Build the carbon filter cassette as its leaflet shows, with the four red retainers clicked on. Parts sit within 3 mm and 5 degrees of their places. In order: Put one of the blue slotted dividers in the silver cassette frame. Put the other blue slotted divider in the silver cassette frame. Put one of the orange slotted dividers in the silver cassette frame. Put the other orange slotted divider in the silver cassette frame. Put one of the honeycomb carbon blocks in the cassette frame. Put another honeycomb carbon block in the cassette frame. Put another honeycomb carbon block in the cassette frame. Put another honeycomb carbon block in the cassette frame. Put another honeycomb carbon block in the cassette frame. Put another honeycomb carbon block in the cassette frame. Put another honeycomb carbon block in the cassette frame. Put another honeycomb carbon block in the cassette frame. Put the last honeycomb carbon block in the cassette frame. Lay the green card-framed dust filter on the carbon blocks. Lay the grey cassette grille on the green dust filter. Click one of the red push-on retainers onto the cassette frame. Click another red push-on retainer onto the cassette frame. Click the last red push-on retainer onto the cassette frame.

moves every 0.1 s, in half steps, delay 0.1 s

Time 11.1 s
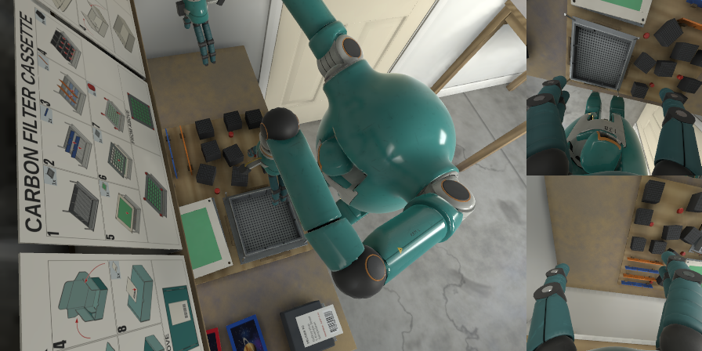C565 R473671431500600499549500413126t500425646i512574647m488574647e525639477 L522685334500600501451499587126t500575645i512426647m488426647e558639268

hold
E505490
E519465
E537432
E553401
E561385
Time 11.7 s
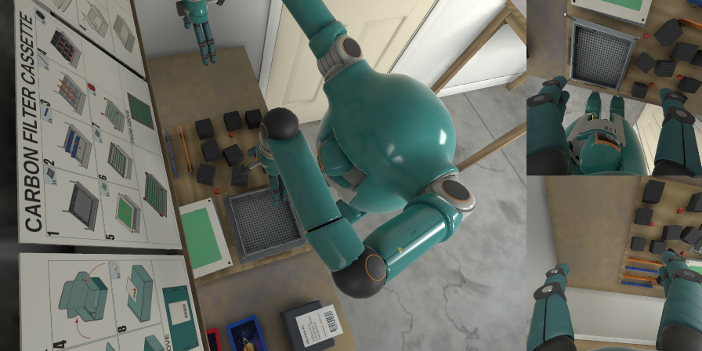C565 R473671431500600499549500413126t500425646i512574647m488574647e525639477 L522685334500600501451499587126t500575645i512426647m488426647e558639268

E561385
E550405
E532439
hold
hold
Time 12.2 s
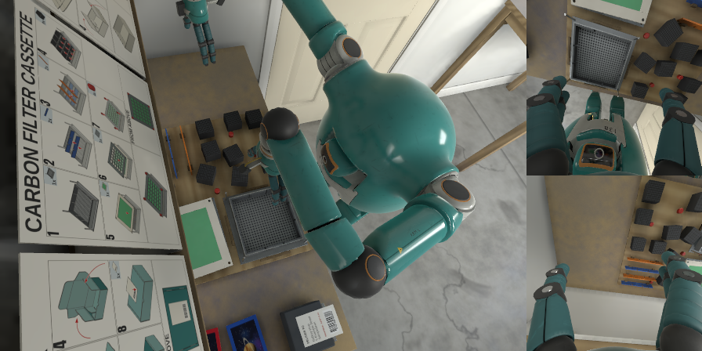C565 R473671431500600499549500413126t500425646i512574647m488574647e525639477 L522685334500600501451499587126t500575645i512426647m488426647e558639268

hold
hold
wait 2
B500500499
B497502491
B493506478
